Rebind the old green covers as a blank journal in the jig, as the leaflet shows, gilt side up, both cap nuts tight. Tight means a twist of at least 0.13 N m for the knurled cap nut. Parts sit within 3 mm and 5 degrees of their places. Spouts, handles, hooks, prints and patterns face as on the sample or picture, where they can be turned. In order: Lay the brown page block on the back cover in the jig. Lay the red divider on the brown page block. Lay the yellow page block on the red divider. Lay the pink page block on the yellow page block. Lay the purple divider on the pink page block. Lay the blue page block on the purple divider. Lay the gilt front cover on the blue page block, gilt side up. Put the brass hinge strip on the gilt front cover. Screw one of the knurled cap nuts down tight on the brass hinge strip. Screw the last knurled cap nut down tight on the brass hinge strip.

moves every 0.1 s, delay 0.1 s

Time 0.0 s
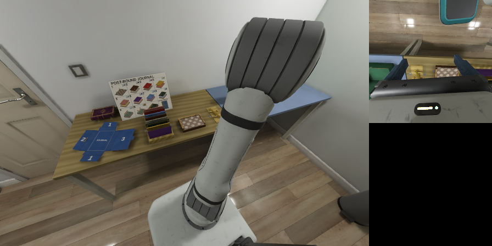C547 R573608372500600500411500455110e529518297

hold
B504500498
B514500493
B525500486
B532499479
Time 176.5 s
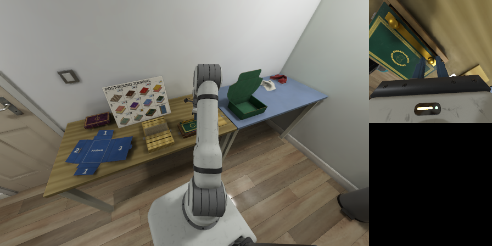C547 R522673427500600500515500599024e521554357

R500500500500451500500
R500500500500446500500
R500500499500445500500
R500499499501445500500
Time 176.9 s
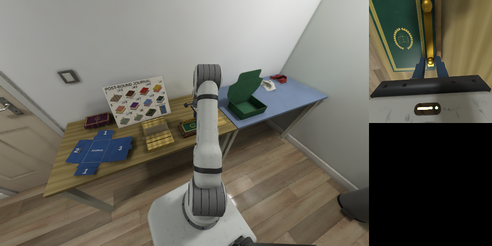C547 R522673427500600500452500588024e521554357

R500499500501445500500
R501500500500445500500
R501500500500445500500
R500500500500445500500
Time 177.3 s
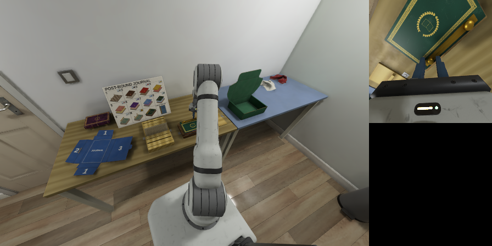C547 R522673427500600500401500515024e521554357

R500499499500447500500
R500500499500456500500
R501500500500468500476
R500500500500483500500
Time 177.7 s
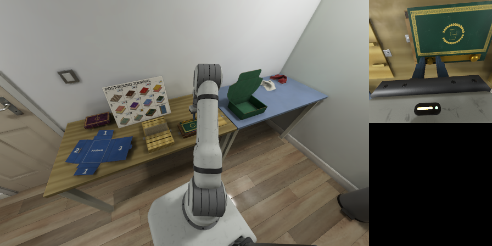C547 R522673427500600500412500453024e521554357

R500500500500494500500
hold
hold
hold
R500500500500502500500
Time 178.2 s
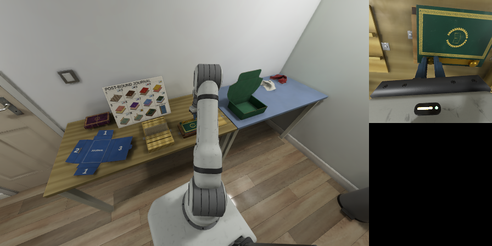C547 R522673427500600500415500448015e521554357

R500500500500512500500
R500500500500525500500
R500500500500541500500
R499500500500554500500
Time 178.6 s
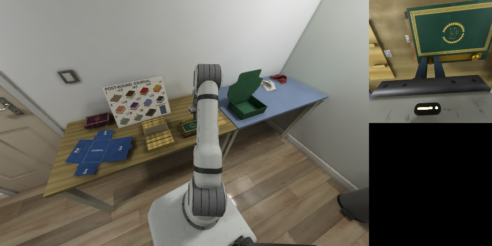C547 R522673427500600500402500480015e521554357

R499500500500559500500
R499500499500560500500
R499500499500560500500
R500500500500560501500
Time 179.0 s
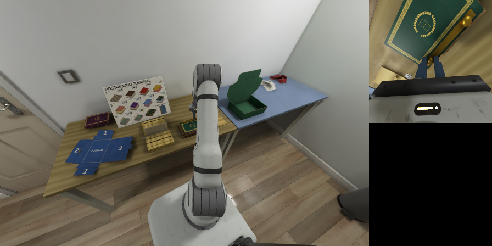C547 R522673427501600501421500561015e520554357

R500500500500560501500
R500500500500561500500
R500500500499560500500
R500500499500558500500
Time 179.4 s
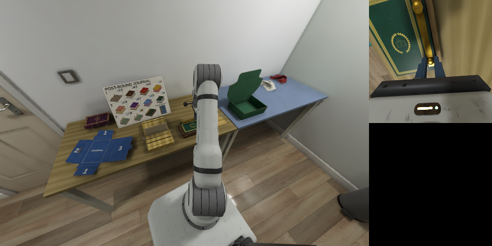C547 R522673427500600500485500599016e520554357

R501500499500549500500
R501500499500535500500
R500500499499519500500
hold
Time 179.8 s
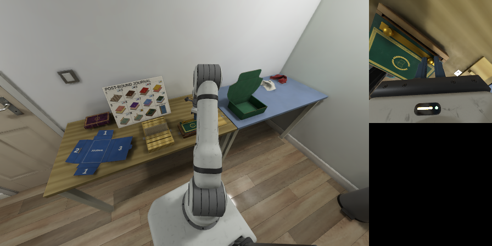C547 R522673428500600500547500588015e520554357

R500500499500501500500
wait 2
R500500499500499500510
R500500499500499500509
hold
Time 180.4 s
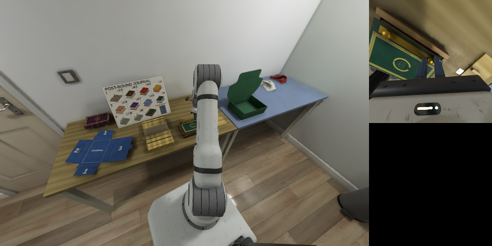C547 R522673428500600500548500588015e521554357

hold
R500499500500498500500
R500499500500488500500
R500499500500476500500
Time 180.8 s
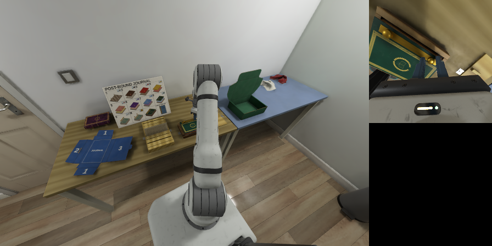C547 R522673427500600500545500589024e521554357

R500500500500461500500
R500500500500450500500
R500500499500445500500
R500499499500443500500
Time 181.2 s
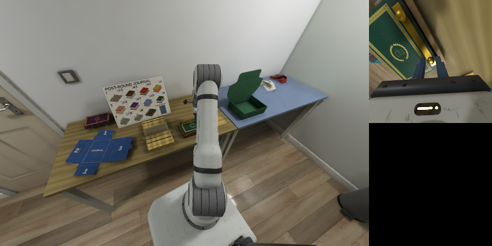C547 R522673427500600500486500599024e520554357

R500499500500443500500
R500500500500443500500
R500500500500443500500
R500500499500443500500
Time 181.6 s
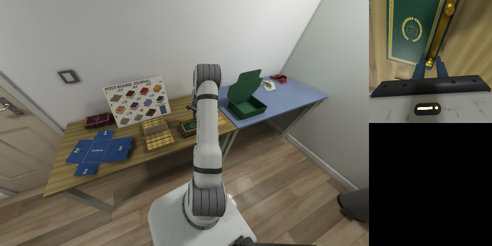C547 R522673427500600500417500556024e520554357

R501500499500444500500
R501500500500444500500
R500500500500443500500
R500500500500443500500
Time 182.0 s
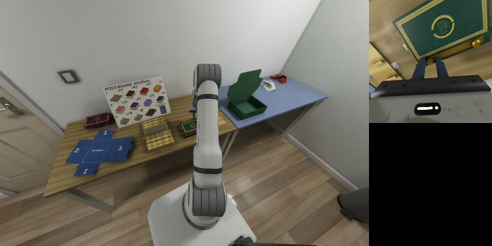C547 R522673427500600500403500476024e521554357

R500500500500443500500
R500499500500443500500
R500499500500443500500
R500499500500443500500
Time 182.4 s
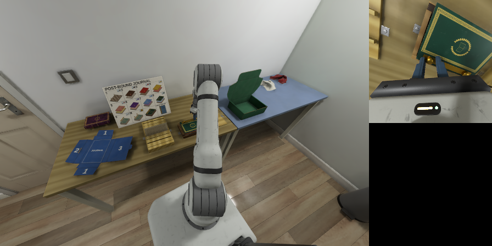C547 R522673427500600500453500412024e521554357

R501500500500443500500
R500500500500446500500
R500500500501455500500
R500500500501467500476
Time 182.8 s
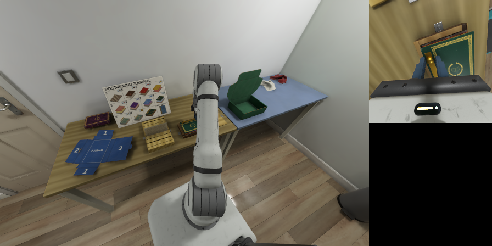C547 R522673427500600500523500403024e521554357

R500500500500482500500
hold
hold
R501500500500502500500
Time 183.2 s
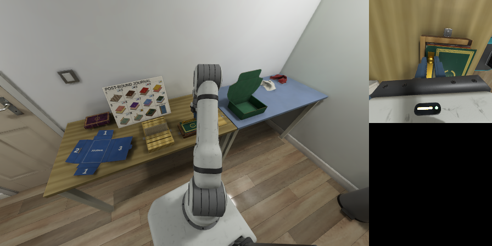C547 R522673427500600500552500415016e521554357

R501500500500512500500
R500500499500525500500
R500500499500540500500
R500500499500551500500
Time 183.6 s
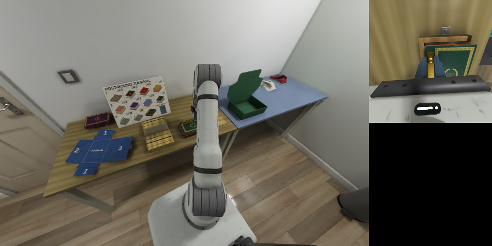C547 R522673427500600500530501405015e521554357

R501500499499557500500
R500500498499559500500
R500500498499559500500
R499500498499558500500
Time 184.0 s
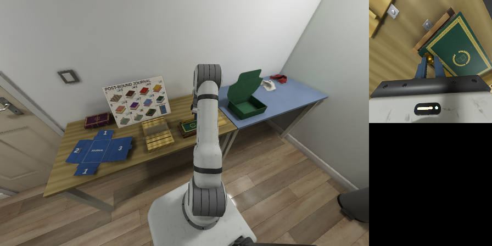C547 R522673427500600501450500413015e521554357

R499500499499558500500
R499500499500559500500
R499499499500559500500
R499499499500558500500
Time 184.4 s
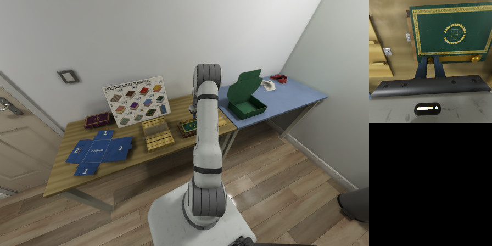C547 R522673427500600500405500470016e520554357

R499500500500559501500
R499500500500557501500
R500500500500546500500
R500500500500533500500
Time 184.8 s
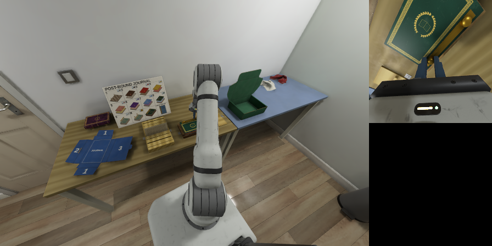C547 R522673427500600500418500558015e520554357

R500499500500519500500
R500499500500508500500
hold
hold
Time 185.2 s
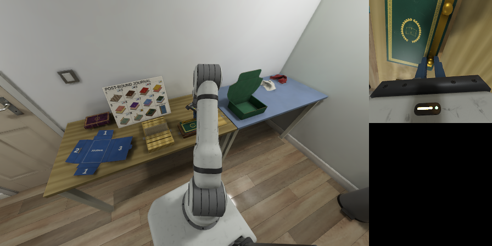C547 R522673427500600500433500575015e520554357

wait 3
R501499500
hold
hold
R501499500500500500510
R501499500500500500508
R500499500
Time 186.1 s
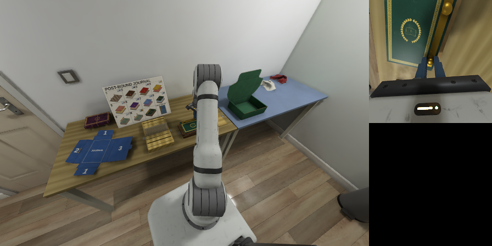C547 R522673427500600500434500575018e521554357

hold
hold
hold
R500500500500495500500
R500500500500485500500
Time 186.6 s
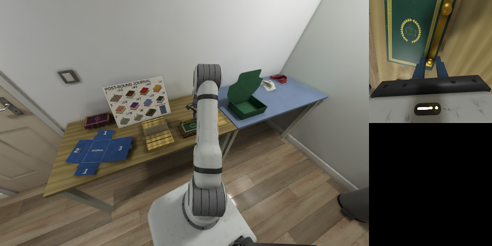C547 R522673427500600500433500574023e521554357

R500500500500472500500
R500499499500460500500
R500499499500454500500
R500500500500451500500
